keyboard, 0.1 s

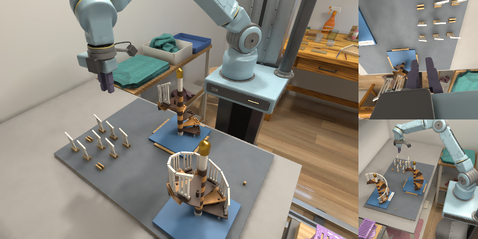R -200 290 495, -4 100 -7, -88 0 47, 14. Base. Camera 566, -1 64 77, 100 1 0

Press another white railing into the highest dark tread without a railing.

> a11 f8 s5 e7 j1
